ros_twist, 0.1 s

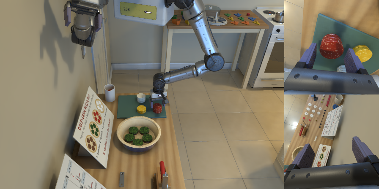R 609 22 727, 64 31 -70, 69 -63 35, 94. L 138 156 67, 0 0 -100, 58 -81 0, 69. Base. Camera 1296 525 1044, -74 -30 -60, -39 92 1

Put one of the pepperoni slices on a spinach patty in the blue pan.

right_twist: {linear: {x: 0.000, y: 0.000, z: 0.000}, angular: {x: 0.00, y: 0.00, z: 0.00}}
right_gripper: {position: 0.094}
left_twist: {linear: {x: 0.001, y: -0.001, z: -0.023}, angular: {x: 0.00, y: 0.00, z: 0.00}}
left_gripper: {position: 0.069}
cmd_vel: {linear: {x: 0.000, y: 0.000}, angular: {z: 0.00}}
